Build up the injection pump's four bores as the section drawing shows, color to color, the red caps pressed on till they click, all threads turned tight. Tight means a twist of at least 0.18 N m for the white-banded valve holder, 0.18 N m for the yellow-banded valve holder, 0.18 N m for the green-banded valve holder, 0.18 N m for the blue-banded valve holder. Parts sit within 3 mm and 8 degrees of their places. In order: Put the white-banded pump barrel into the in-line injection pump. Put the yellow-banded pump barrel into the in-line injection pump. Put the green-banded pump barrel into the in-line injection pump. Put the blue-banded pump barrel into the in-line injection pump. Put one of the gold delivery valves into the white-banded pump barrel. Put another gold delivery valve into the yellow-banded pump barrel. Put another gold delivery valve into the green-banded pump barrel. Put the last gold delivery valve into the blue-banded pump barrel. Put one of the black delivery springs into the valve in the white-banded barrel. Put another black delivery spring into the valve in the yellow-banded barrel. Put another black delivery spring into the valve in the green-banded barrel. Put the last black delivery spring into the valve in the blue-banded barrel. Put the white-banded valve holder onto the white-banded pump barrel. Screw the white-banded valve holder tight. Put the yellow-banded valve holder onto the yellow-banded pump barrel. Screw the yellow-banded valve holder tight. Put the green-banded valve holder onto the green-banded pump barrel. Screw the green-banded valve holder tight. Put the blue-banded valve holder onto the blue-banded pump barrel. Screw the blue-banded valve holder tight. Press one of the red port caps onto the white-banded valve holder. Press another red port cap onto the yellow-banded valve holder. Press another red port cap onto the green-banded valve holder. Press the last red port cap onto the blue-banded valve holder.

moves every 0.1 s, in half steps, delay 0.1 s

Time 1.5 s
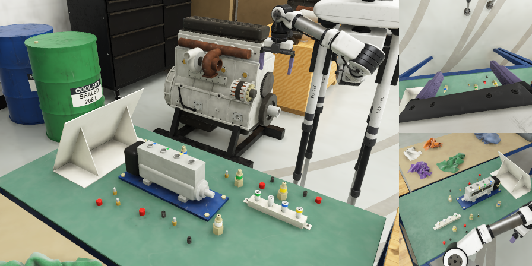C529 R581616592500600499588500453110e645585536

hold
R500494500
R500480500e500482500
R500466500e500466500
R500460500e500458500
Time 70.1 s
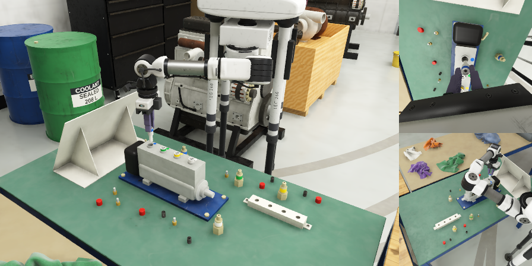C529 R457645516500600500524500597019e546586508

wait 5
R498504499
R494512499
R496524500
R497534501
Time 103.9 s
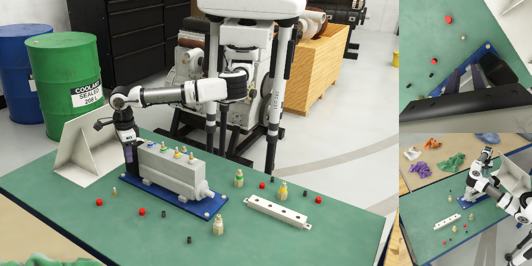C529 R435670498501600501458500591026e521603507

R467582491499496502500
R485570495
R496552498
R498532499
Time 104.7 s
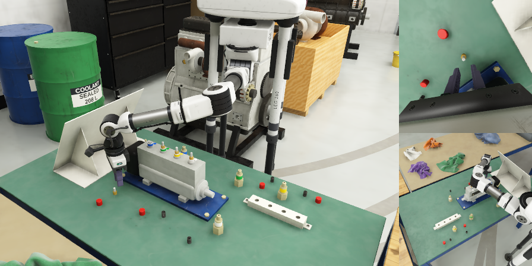C529 R429690496500600500456500590026e515613508

hold
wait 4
R487504494
R476508489
R478520490
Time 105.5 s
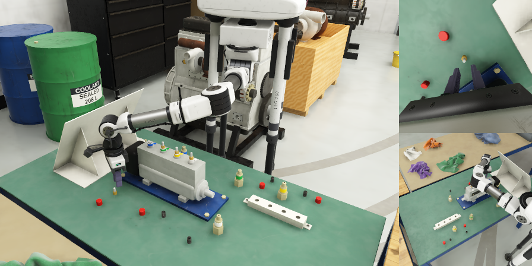C529 R426690495500600500456500590026e513614509

R486532491
R492530494
R496520498
R500510500
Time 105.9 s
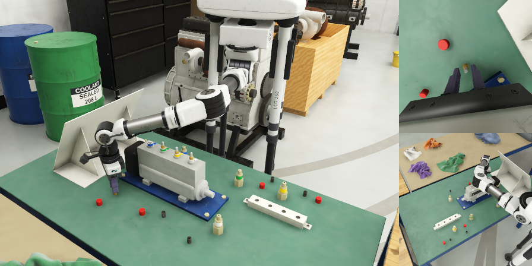C529 R424696493500600500456500590026e510618510

R500504500
R500502500
R500500500498500499474
R500500500
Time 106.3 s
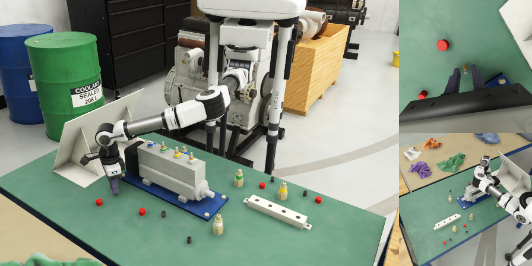C529 R424697493500600500456500590026e510618510

R500500500500500500500
hold
hold
hold
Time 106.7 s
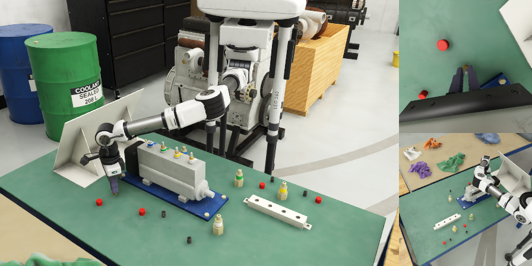C529 R424697493500600500456500590007e510618510

hold
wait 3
R499482502
R501460503
R507432503
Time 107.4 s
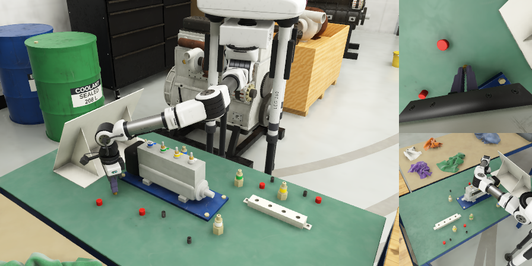C529 R424694493500600500456500590007e510616510

R515410507
R526402516
R537406526
R549416532
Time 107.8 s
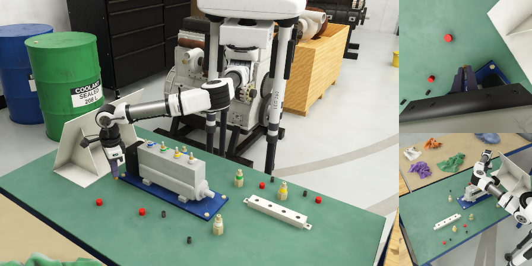C529 R429675496500600499456501590007e518604508

R559424538
R568432544
R571436546
R571438546
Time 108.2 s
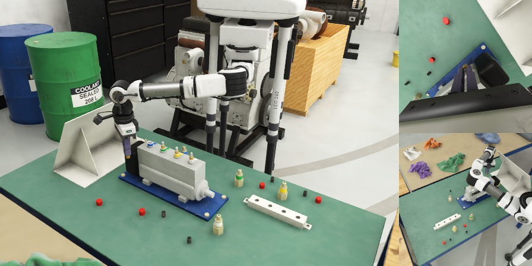C529 R442659505500600499456501590007e533593507

R568442544
R558460538
R544482529
R525504518
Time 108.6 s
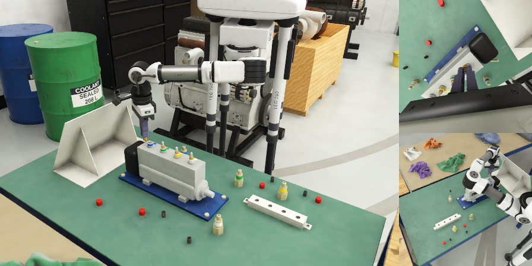C529 R455649514500600499456501590007e545586508

R508518506502500501500
R502518501
hold
R500502500
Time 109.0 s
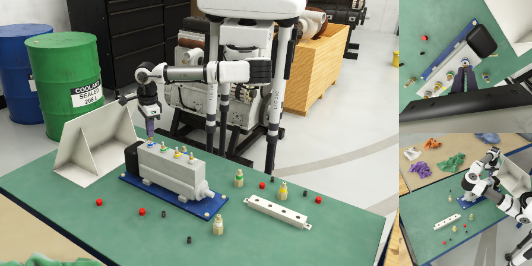C529 R457652516500600500456500590007e546588507

hold
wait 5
R498502499
R496504498
R495508497
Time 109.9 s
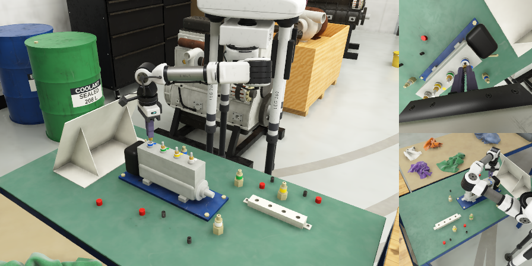C529 R457652516500600500456500590007e546588507

R496510498
R498512499
R500512500
R500510500
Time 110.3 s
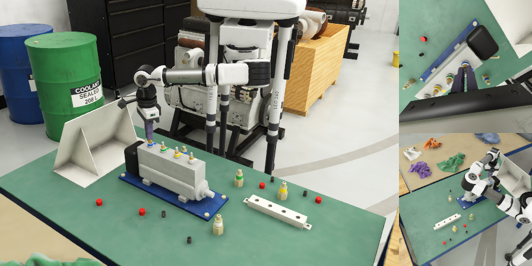C529 R456654515500600500456500590007e545589507

R500506500
hold
hold
R500502500500500500516
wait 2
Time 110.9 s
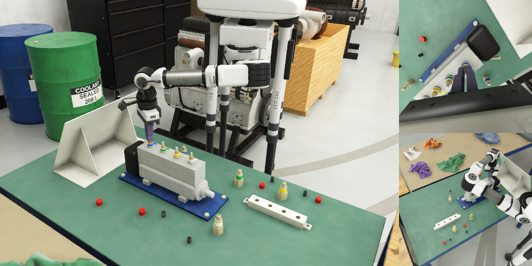C529 R456655515500600500456500590007e545589507

hold
R499500502
hold
hold
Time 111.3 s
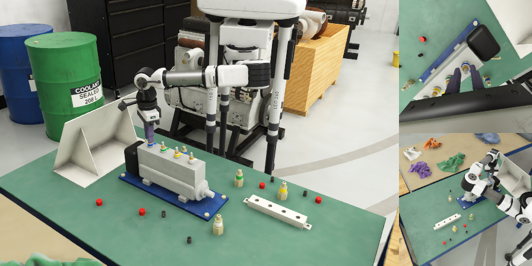C529 R456656515500600500456500590023e545589507

hold
R501482498
R505462498500500500507
R524452496
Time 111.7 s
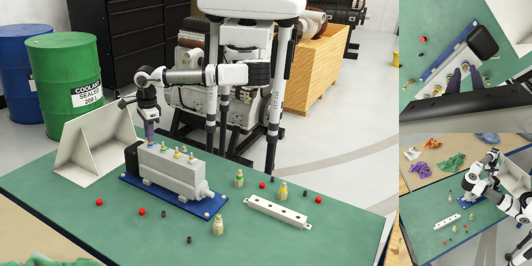C529 R457652515500600500456500590023e546588507

R550456492
R577484487e578498507
R593512484
R601528482
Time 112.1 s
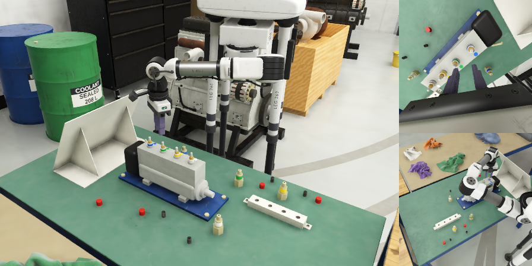C529 R472648513500600500456500590030e561586510

R601528482
R602528485
R602528485
R601528482
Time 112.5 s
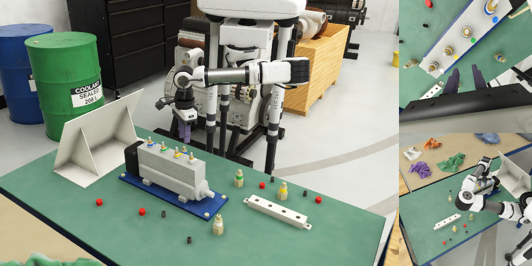C529 R494654510500600500456500590030e583590516

R601528482
R602528483
R602528483
R602528483
